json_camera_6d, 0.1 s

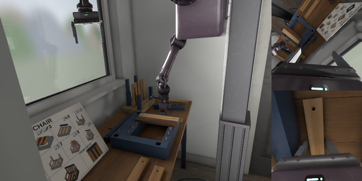R 206 193 1147, 7 96 29, 36 -29 88, 63. L -219 -241 763, 8 96 29, -97 14 -20, 110. Base. Camera 546, -7 -96 -29
{"right": {"position": [0.206, 0.193, 1.147], "rotation": [-0.929, -0.039, 0.368, 0.363, -0.293, 0.884], "gripper": 0.063}, "left": {"position": [-0.219, -0.241, 0.763], "rotation": [0.233, 0.262, -0.937, -0.970, 0.137, -0.203], "gripper": 0.110}, "base": [0.000, 0.000, 0.000]}

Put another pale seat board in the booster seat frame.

{"right": {"position": [0.206, 0.194, 1.147], "rotation": [-0.929, -0.038, 0.369, 0.363, -0.293, 0.884], "gripper": 0.023}, "left": {"position": [-0.220, -0.241, 0.763], "rotation": [0.233, 0.263, -0.936, -0.969, 0.138, -0.202], "gripper": 0.110}, "base": [0.000, 0.000, 0.000]}
